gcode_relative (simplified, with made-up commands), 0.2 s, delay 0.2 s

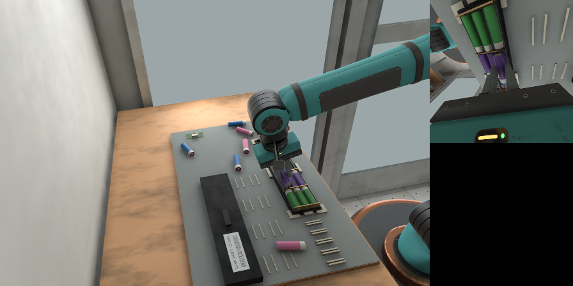R 519 -256 56, -28 1 -96, 90 -35 -27, 18. Camera 993 234 648, -39 -71 -58, -86 51 -6

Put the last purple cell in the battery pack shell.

G91 G1 X-0.5 Y-1.3 Z-6.8 A2.8 B-1.1 C-0.5 S14.6
